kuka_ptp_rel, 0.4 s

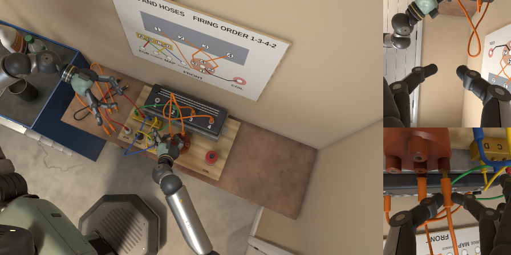R joints 80 34 -82 112 -48 -34 24, 619 28 167, 61 48 -63, -59 80 3, 7, tips 0 -13 143, 23 78 145, 0 12 145, -23 84 143. L joints 114 75 -85 110 -44 38 1, 544 196 445, 34 -84 -42, 93 38 -1, 27, tips 0 23 145, 23 -100 132, 0 -22 146, -23 -102 130. Torso joints 701. Base. Camera 459 -249 1309, 21 21 -96, 70 -72 0

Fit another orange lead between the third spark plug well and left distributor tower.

R: PTP_REL {A1 -0.49, A2 -0.10, A3 -0.27, A4 -0.37, A5 0.74, A6 -0.19, A7 -0.73}
R: GRIP(0.0)
L: PTP_REL {A1 -0.05, A2 -0.08, A3 -0.06, A4 -0.19, A5 0.00, A6 0.06, A7 -0.10}
L: GRIP(26.6)
